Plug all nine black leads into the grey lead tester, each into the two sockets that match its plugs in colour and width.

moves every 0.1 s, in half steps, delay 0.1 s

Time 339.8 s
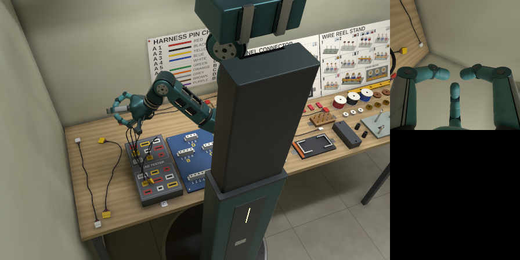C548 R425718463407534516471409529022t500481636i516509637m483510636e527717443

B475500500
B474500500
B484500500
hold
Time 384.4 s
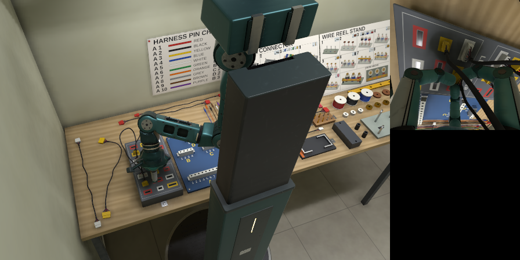C548 R460774438498599514485486598017t500492629i518510636m482511637e524717436

R502500500498474500500
R502502500498478500500
R500502500498484498500
Rt500503500i479488485m522488484
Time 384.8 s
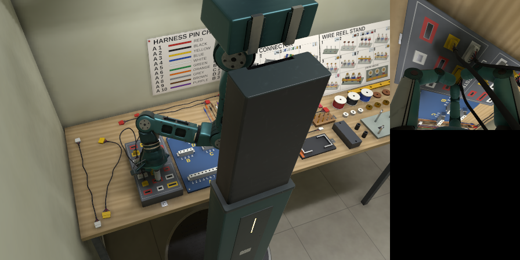C548 R460774438496599512468487594017t500492629i518510636m482511637e522717437

R500500500
Rt500503499i478487484
Rt500503499i477487483m523487482
hold
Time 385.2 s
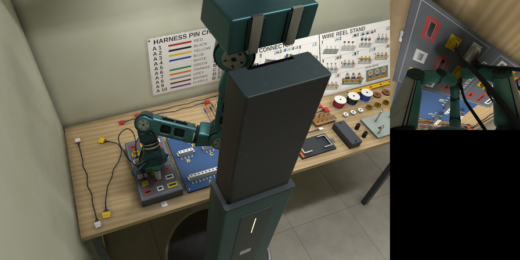C548 R460774438497599512465488593014t500495629i517510637m482510638e521717437

Ri477487482m524486482
Ri477486482
R500504500502500500500t500500501m524486482
R500506500504498501500i478487483m523487482
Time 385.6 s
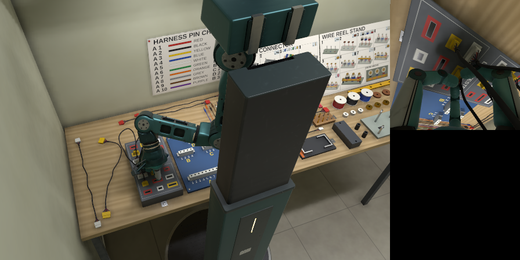C548 R460774438497599512465488593013t500497628i517510638m482511639e521717437

R502508498506498501500t500499501i479488484m523487483
R502510498508500503500t500499502i480488486m521488485
R502512498509500504500t500498502i481489487m520488486
R501512496508500501500
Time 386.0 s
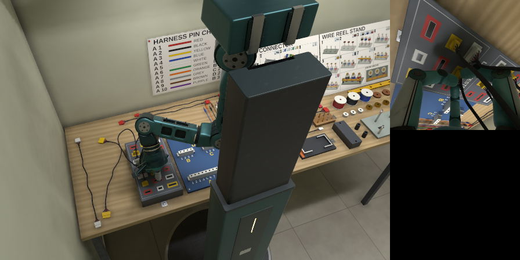C548 R460774438495599516465483592013t500496630i517510638m482511639e522717437

R500512498506500501500i482490488m519489488
R500512500
Rm518489488
Rt500499501i483490489
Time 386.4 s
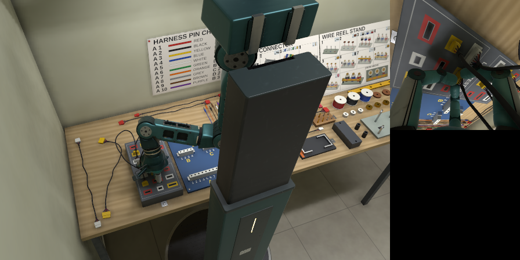C548 R460775438493598521465478591014t500495631i517510638m482511639e523717436

hold
hold
hold
hold
